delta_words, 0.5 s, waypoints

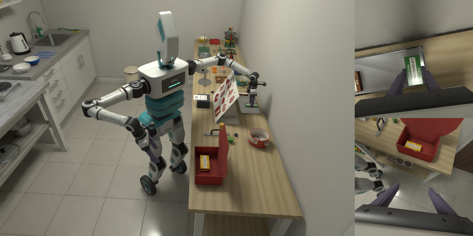R -125 978 942, 42 91 6, 15 0 -99, 100. L 621 1096 1627, 10 99 -1, -10 0 -99, 51. Base. Camera 1166, 0 61 80, 100 0 0

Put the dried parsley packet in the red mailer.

R right 0 L left 24 up 67 near 158 cw 2 close 3 B500500500
